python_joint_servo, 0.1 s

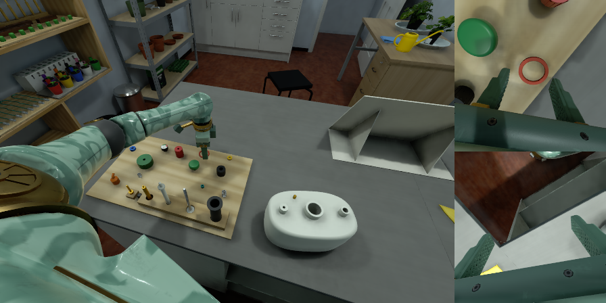R joints 87 78 -90 144 -132 104 -146, 305 -289 189, 0 0 -100, 0 100 0, 110. L joints 52 48 -49 71 93 -100 -8, 522 417 36, 0 0 -100, 79 61 0, 57. Torso joints 313. Base. Head 35 47. Camera 141 46 598, 56 39 -74, 57 -82 0
right.servo_j([1.518, 1.358, -1.565, 2.508, -2.308, 1.807, -2.551])
right.gripper.move(0.110)
left.servo_j([0.905, 0.839, -0.862, 1.236, 1.620, -1.750, -0.134])
left.gripper.move(0.057)
torso.move(0.313)
base.move(0.000, 0.000, 0.000)
head.move(0.610, 0.826)

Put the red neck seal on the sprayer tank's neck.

left.servo_j([0.893, 0.838, -0.857, 1.209, 1.602, -1.721, -0.171])
